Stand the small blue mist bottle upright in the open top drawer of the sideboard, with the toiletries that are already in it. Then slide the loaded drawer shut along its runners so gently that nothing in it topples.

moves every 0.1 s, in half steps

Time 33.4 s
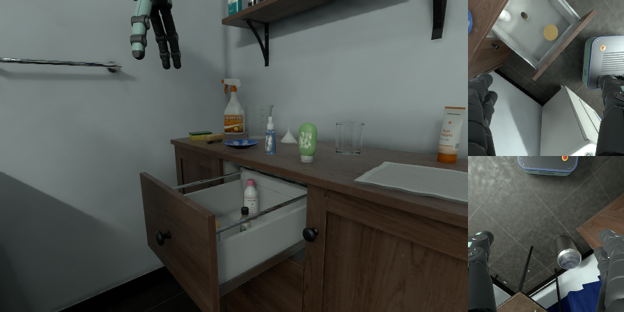C513 R513481233500600500513500599152t500408677i515590678m485590678e444382186 L454479405500600500487500401152t500592677i515409678m485409678e408373338

hold
L509504504500496500500t500496500i500504500m500504500
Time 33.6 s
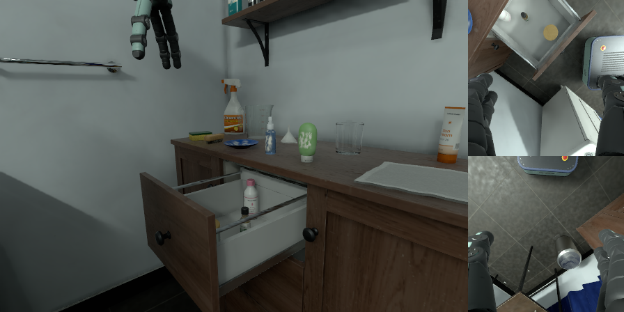C513 R513481233500600500513500599152t500408677i515590678m485590678e443382186 L454479406500600500487500401152t500592677i515409678m485409678e408373338

L525510513502488498500t500493500i500508500m500508500
L548518524503480497500t500490500i500510500m500510500
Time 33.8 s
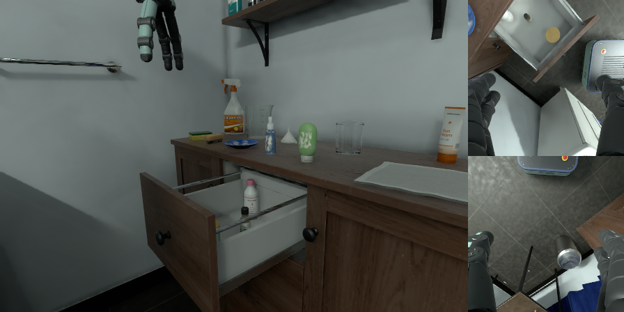C513 R513481233500600500513500599152t500408677i515590678m485590678e444382186 L457480407501600501493501400148t500587677i515416678m485416678e410374340

L567524536505472495500t500489500i500510500m500510500
L576530541507466494500t500491500i500510500m500510500
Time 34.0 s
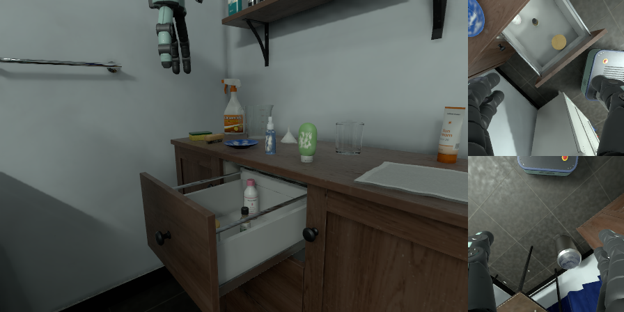C513 R513481233500600500513500599152t500408677i515590678m485590678e444382186 L465483411502600502504502400135t500580677i515422678m485422678e414376344

L581532544507464492500t500493500i500510500m500510500
L583532543506466490500t500494500i500511500m500511500
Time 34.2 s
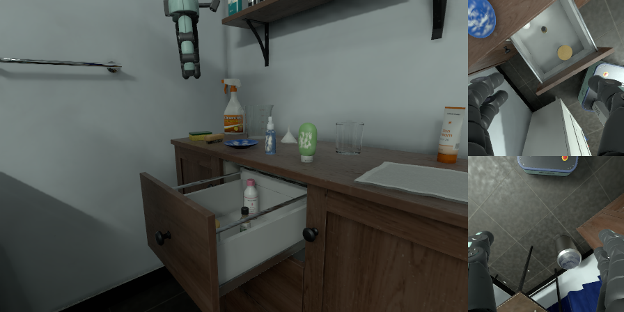C513 R513481233500600500513500599152t500408677i515590678m485590678e444382186 L473487416504600505517504401125t500575677i515428678m485428678e419379349

L586534545506466490500t500494500i500511500m500511500
L584534545506464490500t500494500i500511500m500511500
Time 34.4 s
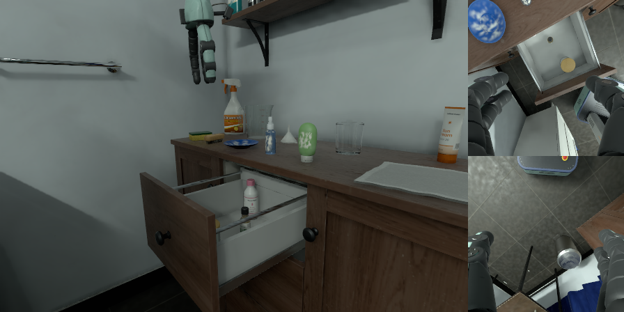C513 R513481233500600500513500599152t500408677i515590678m485590678e443382186 L482490421506600507529505404114t500571677i515435678m485435678e424382353

L584536545506464490500t500493500i500511500m500511500
L584536545506466490500t500492500i500511500m500511500
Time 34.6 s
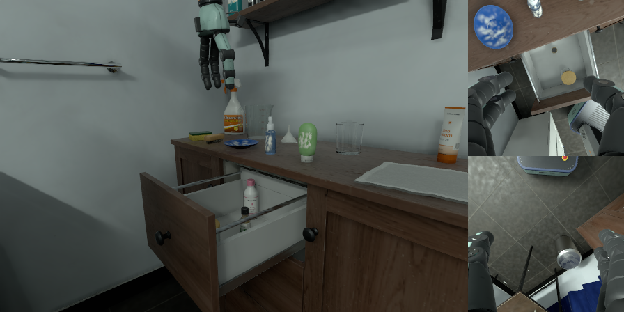C513 R513481233500600500513500599152t500408677i515590678m485590678e443382186 L491494425508599509541505409103t500568677i515441678m485441678e430387357

L583536543506466490500t500492500i500511500m500511500
L579538544506464489500t500491500i500511500m500511500
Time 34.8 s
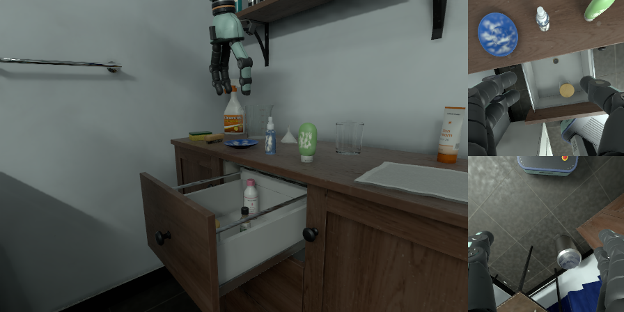C513 R514481233500600500513500599152t500408677i515590678m485590678e443382186 L499498430509599512552505415092t500563677i515448678m485448678e436392361

L577538542505464487500t500491500i500510500m500510500
L575538541503466487500t500491500i500505500m500505500
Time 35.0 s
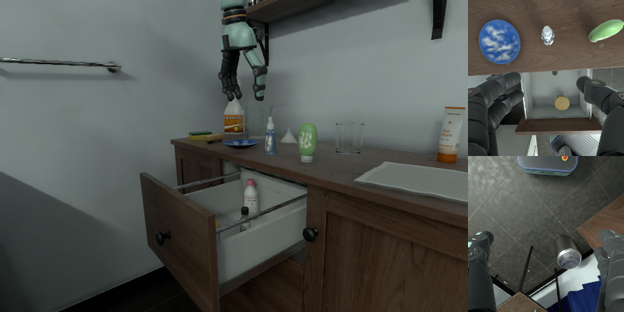C513 R513481233500600500513500599152t500408677i515590678m485590678e443382186 L507502434512598514563503422080t500557677i515454678m485454678e442397364

L572538539504468489500t500491500i500504500m500504500
L561534534504472489500t500491500
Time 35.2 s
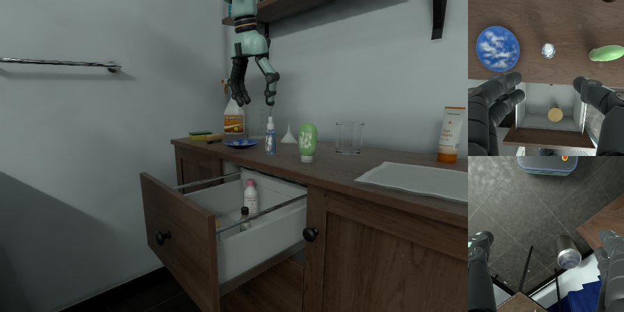C513 R514481233500600500513500599152t500408677i515590678m485590678e443382186 L515506438514598516571502430074t500552677i515455678m485455678e448403366

L546526525504478491500t500500499
L526514515503486495500t500494499i500506499m500506499
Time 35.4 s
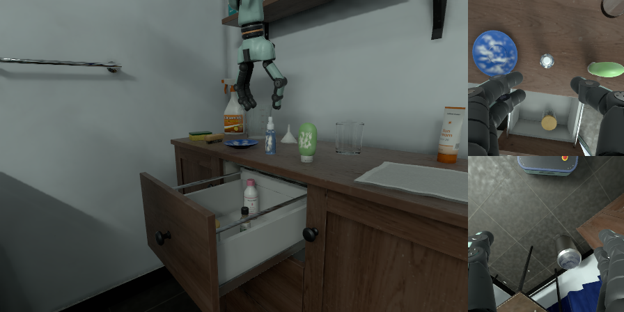C513 R514481233500600500513500599152t500408677i515590678m485590678e444382186 L519508440515597518576500435071t500550677i515456678m485456678e451407367

L511504506502494498500t500498500i500501500m500501500
L502500502t500498500i500501500m500501500
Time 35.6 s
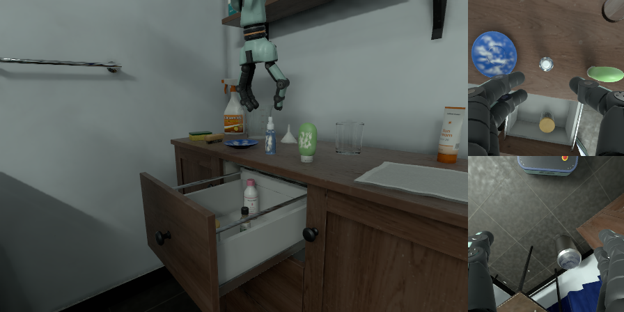C513 R514481233500600500513500599152t500408677i515590678m485590678e443382186 L520509441515597518577500436066t500547677i515459678m485459678e453408368

Lt500498500i500497500m500497500
Li500498500m500498500
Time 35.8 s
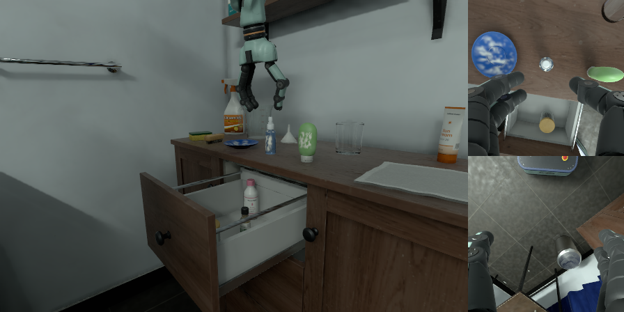C513 R513481233500600500513500599152t500408677i515590678m485590678e444382186 L520509441515597519577500436067t500546677i515457678m485457678e453408368

L500502502i500502500m500502500
L506518509t500495500i500505500m500505500
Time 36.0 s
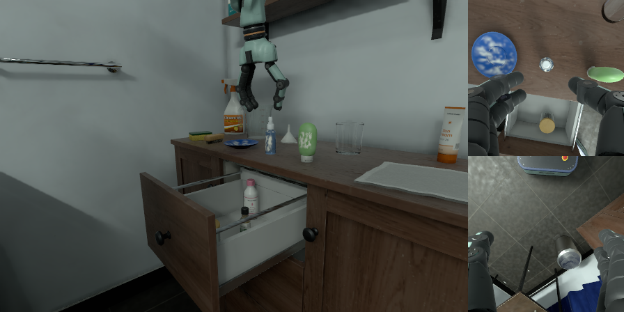C513 R513481233500600500513500599152t500408677i515590678m485590678e444382186 L520509441515597519577500436065t500545676i515458678m485458678e453408368

L513538513t500495500e511532520
L518560518t500495500i500505500m500505500
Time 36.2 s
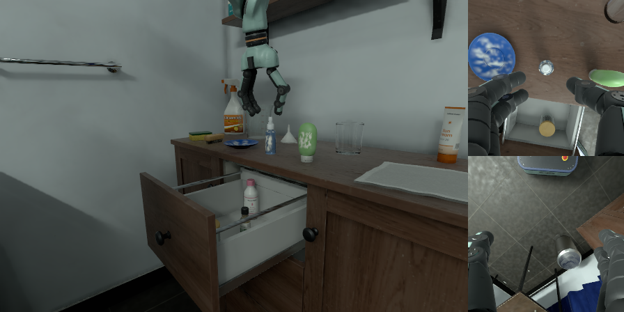C513 R514481233500600500513500599152t500408677i515590678m485590678e444382186 L522514443515597518577500436058t500542677i515461678m485461678e454412370

R500500500 L519568522t500495500i500505500m500505500
L516570519t500495500i500505500m500505500
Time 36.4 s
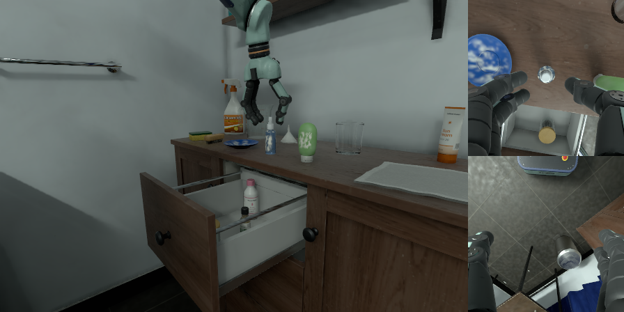C513 R513481233500600500513500599152t500408677i515590678m485590678e444382186 L523521445515597518577500436053t500539677i515464678m485464678e456418372

L513562513t500495500i500505500m500505500
L508552508t500495500i500505500m500505500
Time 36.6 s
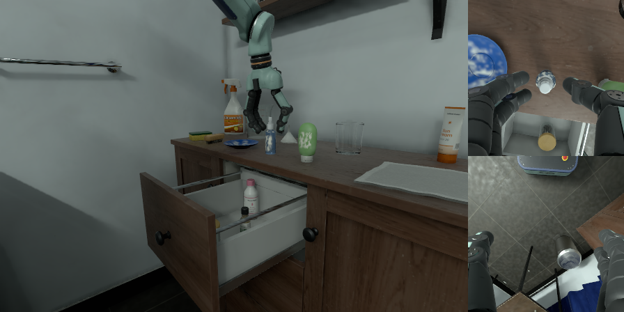C513 R513481233500600500513500599152t500408677i515590678m485590678e444382186 L525528446515597518577500436047t500536677i515467678m485467678e459423374

L503540505t500495500i500505500m500505500
L500524502t500495500i500505500m500505500
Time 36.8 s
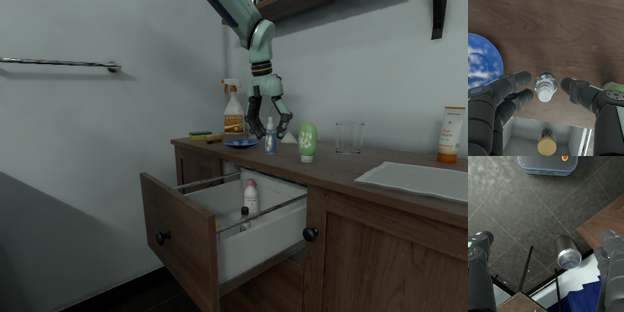C513 R513481233500600500513500599152t500408677i515590678m485590678e444382186 L525532447515597518577500436041t500533677i515470678m485470678e460426375

Lt500495500i500505500m500505500
Lt500495500i500505500m500505500
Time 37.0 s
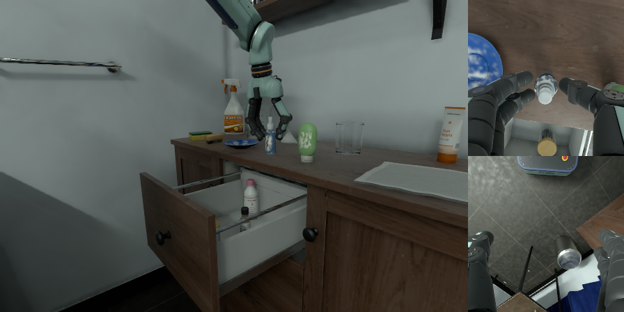C513 R513481233500600500513500599152t500408677i515590678m485590678e444382186 L525532447515597519577500436035t500530677i515472678m485472678e460426375

Lt500495500i500505500m500505500
Lt500495500i500505500m500505500
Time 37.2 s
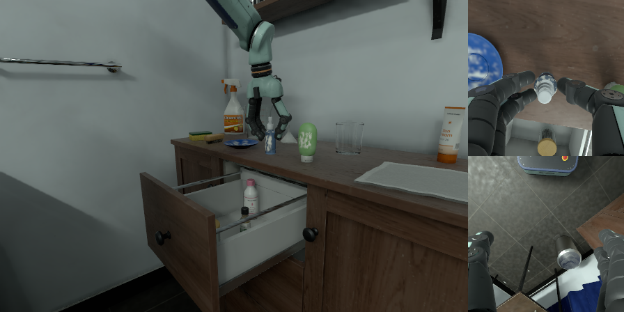C513 R513481233500600500513500599152t500408677i515590678m485590678e444382186 L525532447515597519577500436029t500527677i515475678m485475678e460426375

Lt500495500i500505500m500505500
Lt500495500i500505500m500505500
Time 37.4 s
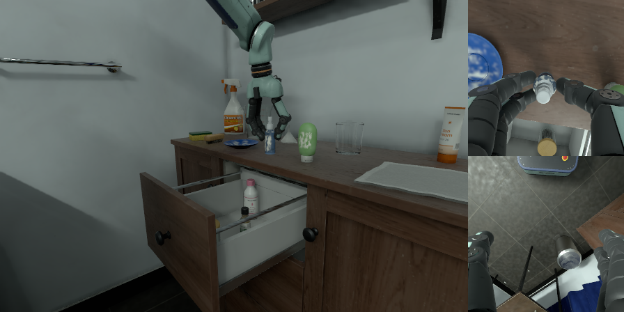C513 R513481233500600500513500599152t500408677i515590678m485590678e444382186 L525532447515597519577500436025t500525677i515477678m485478678e460426375

Lt500501500i500500499m500505500
Lt500498499i500502499m500501499
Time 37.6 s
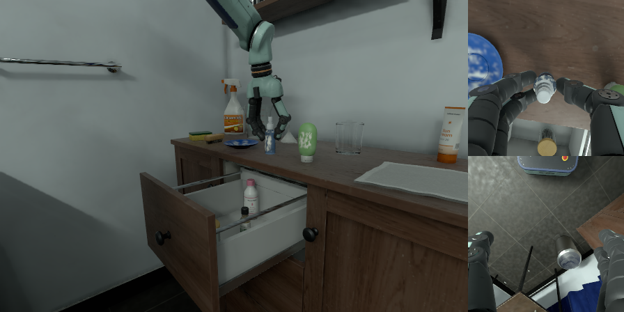C513 R513481233500600500513500599152t500408677i515590678m485590678e444382186 L525532447515597519577500436025t500526677i515477678m485479679e460426375

Lt500495498i500504499m500503499
Lt500490497i500507498m500504498
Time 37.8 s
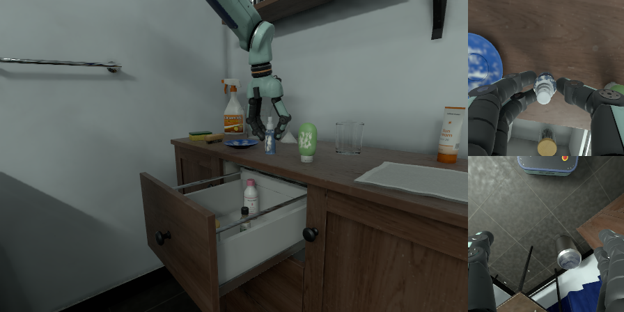C513 R513481233500600500513500599152t500408677i515590678m485590678e444382186 L525532447515597519577500436024t500525677i515477678m485479678e460426375

Lt500492498i500506499
hold
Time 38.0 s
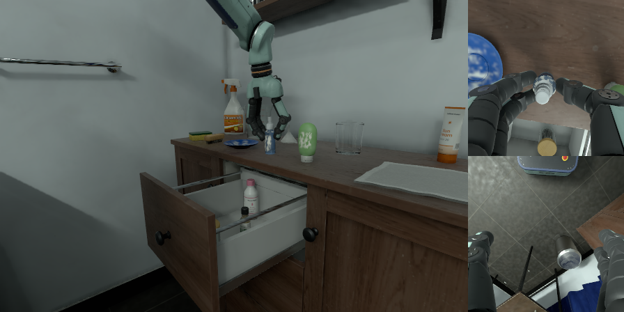C513 R513481233500600500513500599152t500408677i515590678m485590678e444382186 L525532447515597519577500436023t500524676i515477678m485479678e460426375

L495488495i500506498
L490470490
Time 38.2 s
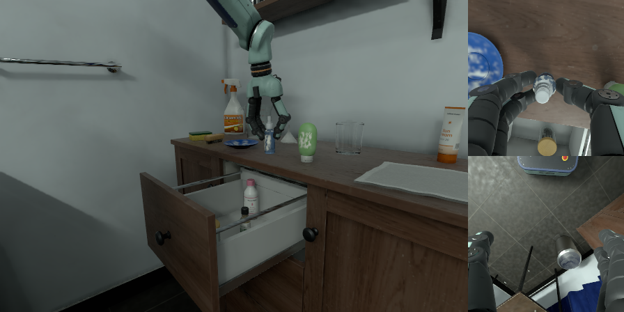C513 R514481233500600500513500599152t500408677i515590678m485590678e444382186 L524531446515597519577500436023t500524677i515477678m485479678e460425375

L474456473
L453456453500502500500
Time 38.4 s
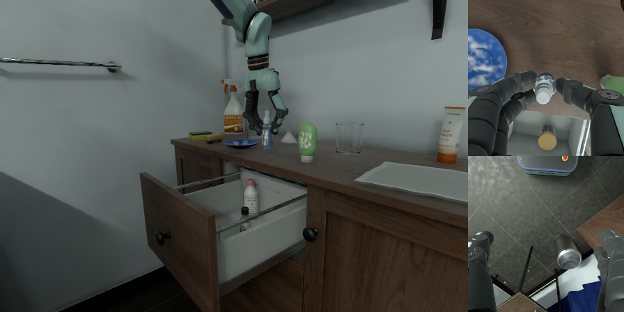C513 R514481233500600500513500599152t500408677i515590678m485590678e444382186 L521526443515597519577500436023t500524677i515478678m485479678e457420373

L435468437
L427484428500504500500
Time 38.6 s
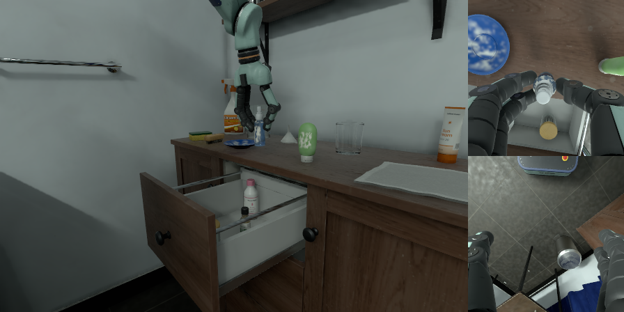C513 R513481233500600500513500599152t500408677i515590678m485590678e444382186 L514523436516597519576500435023t500524677i515478678m485479678e453410370

L423496427t500492497i500507498m500506498
L423500427498504500500t500491497
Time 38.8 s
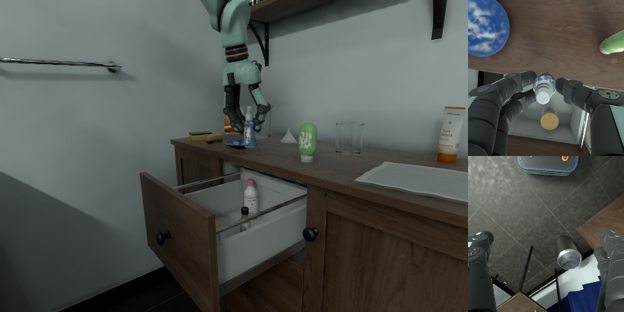C513 R514481233500600500513500599152t500408677i515590678m485590678e444382186 L506523429516597519576500435023t500524676i515478678m485479678e447402366

L423506427i500508498
L424512426498504502500
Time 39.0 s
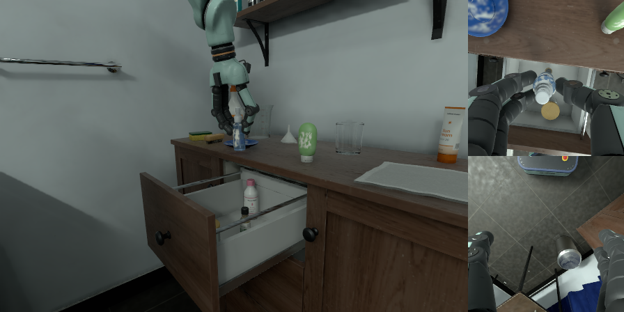C513 R513481233500600500513500599152t500408677i515590678m485590678e444382186 L498524421517597519575500434023t500524676i515478678m485479678e442396363

L437536438
L453564455
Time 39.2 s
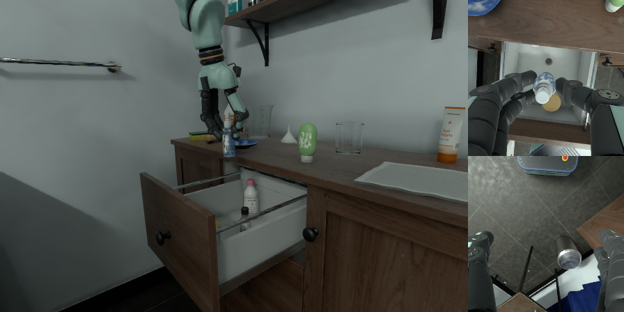C513 R513481233500600500513500599152t500408677i515590678m485590678e444382186 L492528415517597519574500433023t500524676i515478678m485479678e440393361

L472576475
L488564490498500500500
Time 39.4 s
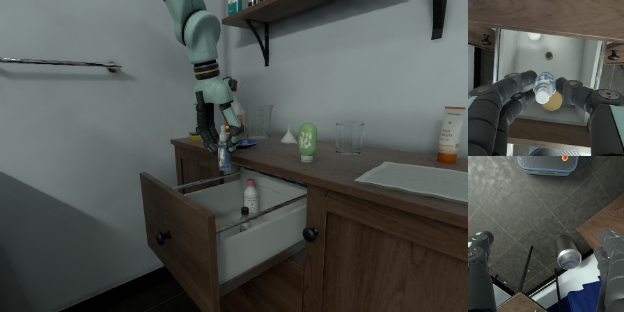C513 R514481233500600500513500599152t500408677i515590678m485590678e444382186 L490536413516597518574500433023t500524676i515478678m485479678e442396362

L497538497
hold
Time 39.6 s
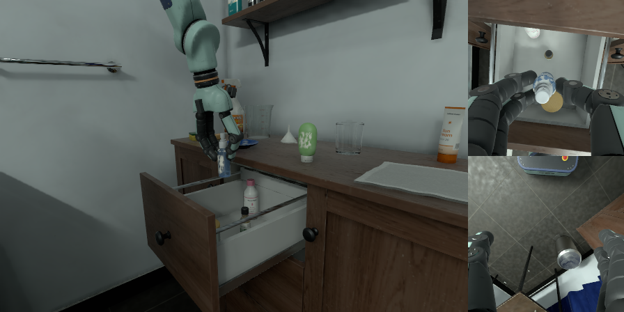C513 R513481233500600500513500599152t500408677i515590678m485590678e444382186 L489540413516597518574500433023t500524676i515478678m485479678e443398364

L500502500
hold
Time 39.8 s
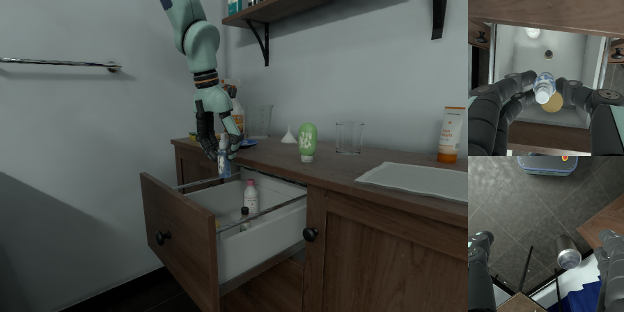C513 R513481233500600500513500599152t500408677i515590678m485590678e444382186 L489540413516597518574500433023t500524676i515478678m485479678e444398364

hold
L500520500
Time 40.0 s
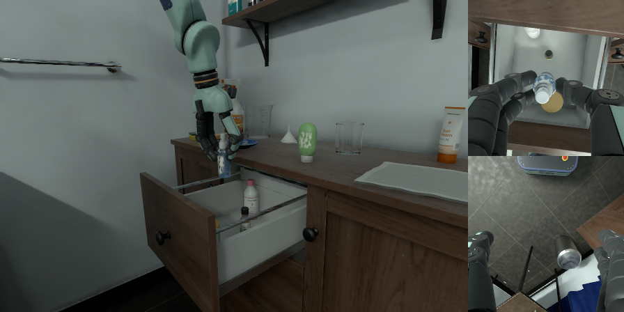C513 R513481233500600500513500599152t500408677i515590678m485590678e444382186 L489540413516597518574500433023t500524676i515478678m485479678e444398364

L500542500
L500570500
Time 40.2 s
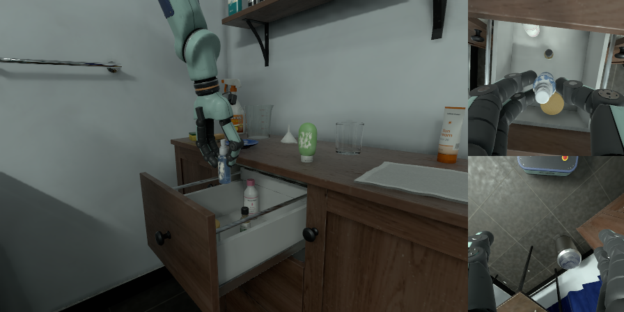C513 R513481233500600500513500599152t500408677i515590678m485590678e444382186 L489545413516597518574500433023t500524676i515478678m485479678e445401366

L500588500
L500598498
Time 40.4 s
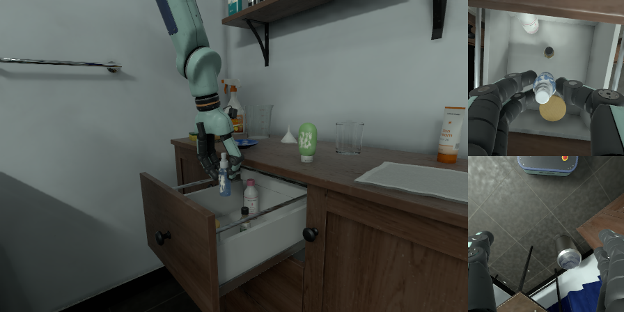C513 R513481233500600500513500599152t500408677i515590678m485590678e444382186 L489555413516597517574500433023t500524676i515478678m485479678e449407369

L500600500
L500600500
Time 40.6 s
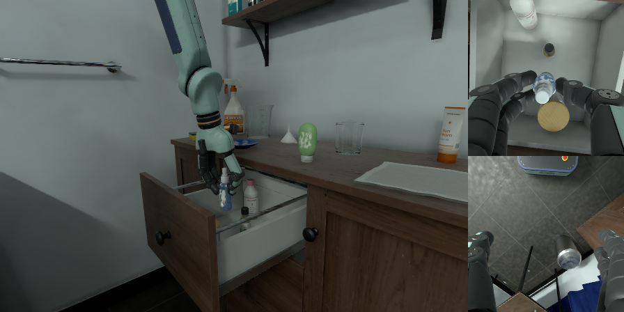C513 R513481233500600500513500599152t500408677i515590678m485590678e444382186 L489566413516597517574500433023t500524676i515478678m485479678e453415373

L500600500
L500596498
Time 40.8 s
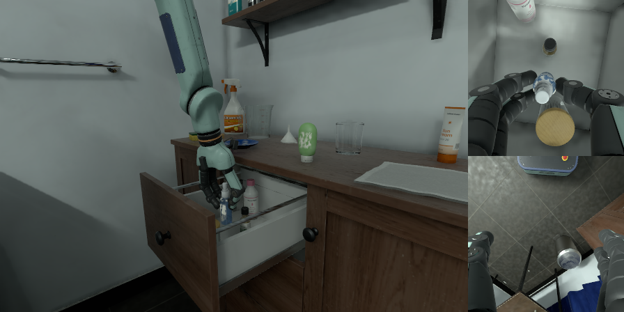C513 R513481233500600500513500599152t500408677i515590678m485590678e444382186 L490576413516597517574500433023t500524676i515478678m485479678e457424376

L500586498
L500564500
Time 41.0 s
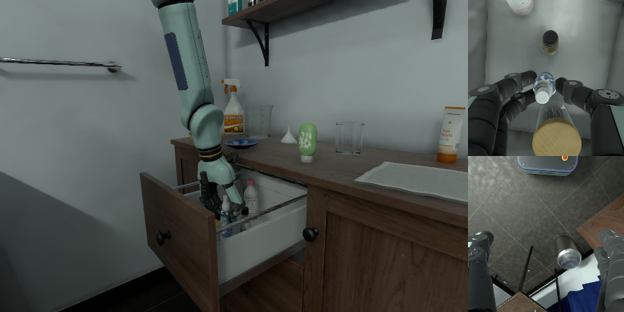C513 R514481233500600500513500599152t500408677i515590678m485590678e444382186 L489585413516597517574500433023t500524676i515478678m485479678e459432378

L500540500
L500518500
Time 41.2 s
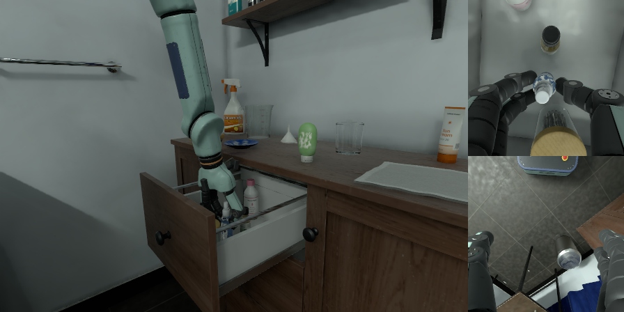C513 R513481233500600500513500599152t500408677i515590678m485590678e444382186 L490588413516597518574500433023t500524676i515478678m485480678e460436379

hold
hold
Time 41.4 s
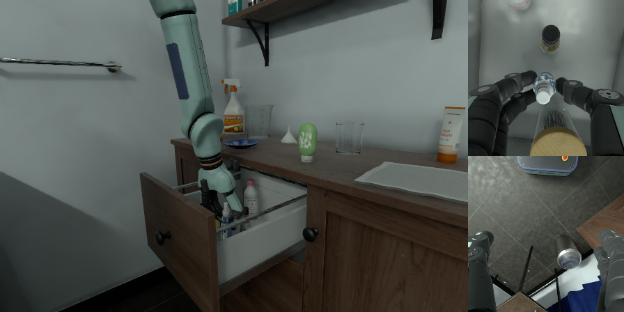C513 R513481233500600500513500599152t500408677i515590678m485590678e444382186 L490588413516597518574500433023t500524676i515478678m485480678e461437379

hold
L500500500
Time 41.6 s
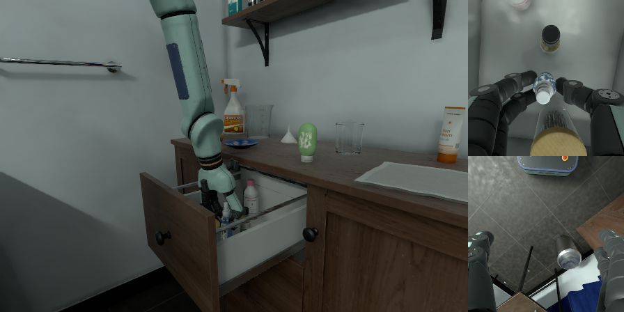C513 R513481233500600500513500599152t500408677i515590678m485590678e444382186 L490588413516597518574500433023t500524676i515478678m485480678e461437379

hold
hold
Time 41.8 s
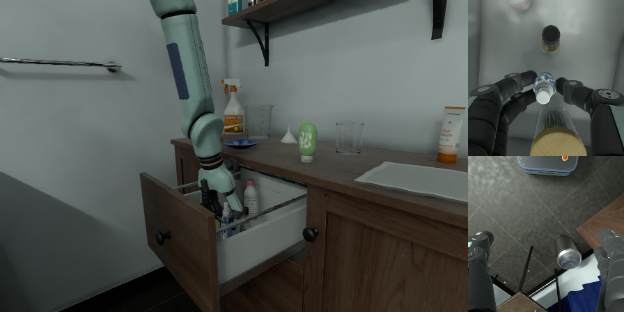C513 R513481233500600500513500599152t500408677i515590678m485590678e444382186 L490588413516597518574500433023t500524676i515478678m485480678e461437379

hold
Lt500495499i500505499m500504499
